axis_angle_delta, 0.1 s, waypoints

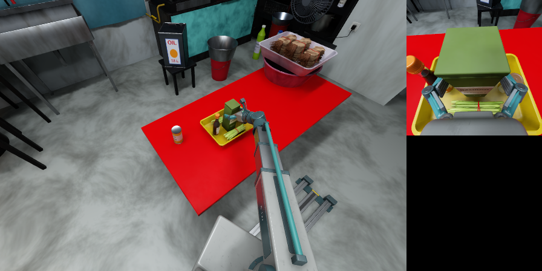R 751 429 153, 36 79 -50, 91 -42 0, 96. Base. Camera 18 207 926, 51 30 -81, 51 -86 0

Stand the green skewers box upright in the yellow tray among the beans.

position: -2.4 -3.8 3.0; rotation: -0.49 0.34 0.80 0.4
base: 0.0 0.0 0.0
